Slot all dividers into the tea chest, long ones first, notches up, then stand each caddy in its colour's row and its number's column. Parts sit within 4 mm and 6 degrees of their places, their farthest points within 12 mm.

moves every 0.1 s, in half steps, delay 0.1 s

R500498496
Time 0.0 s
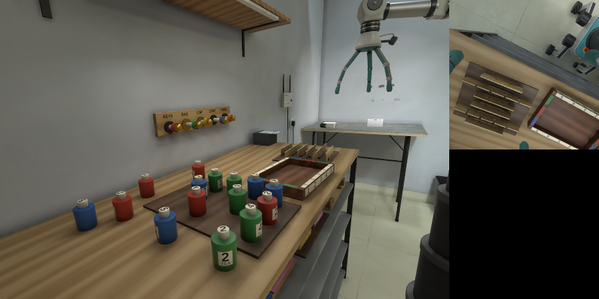C514 R638499469500600500434500425175t500404700i583548700m417548700e723434446

R498500496
R498510496e505494490
R498524498e505498488
R500542498e505508486
R500556498e503512486
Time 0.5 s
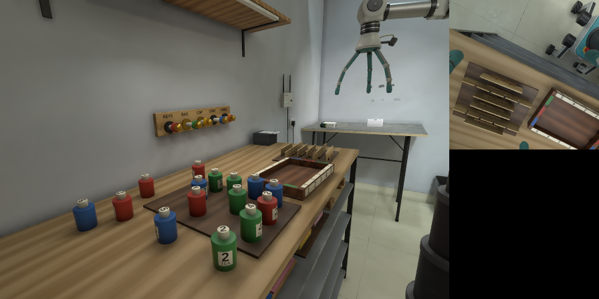C514 R638501469500600500434500425175t500404700i583548700m417548700e723434446

R500564498e503516486
R500560496e501518488
R498552496e501518488
R498548496e501522488
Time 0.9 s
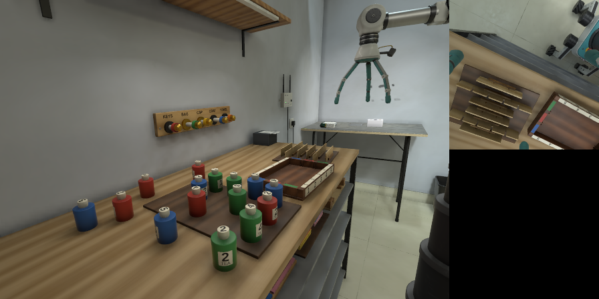C514 R638511469500600500434500425175t500404700i583548700m417548700e723437445

R498550498e499522488
R498552498e499526490
R498548498e499522490
R500542498e497518488
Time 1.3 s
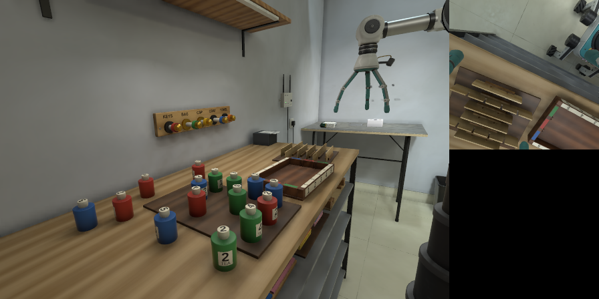C514 R638519469500600500434500425175t500404700i583548700m417548700e723441444

R500544496e497518488
R498544496e495518488
R498548496e495518488
R498546498e493516487
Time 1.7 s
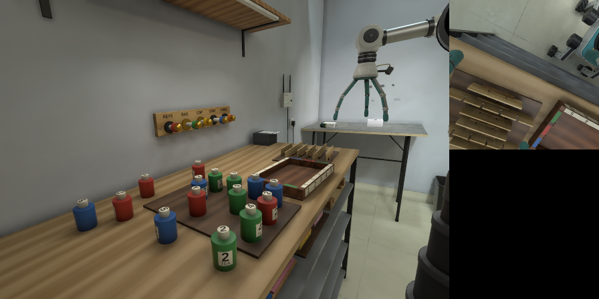C514 R638526469500600500434500425175t500404700i583548700m417548700e722444443

R500546498e493514485
R500544498e491512483
R500544496e489508481
R500538496e490502477
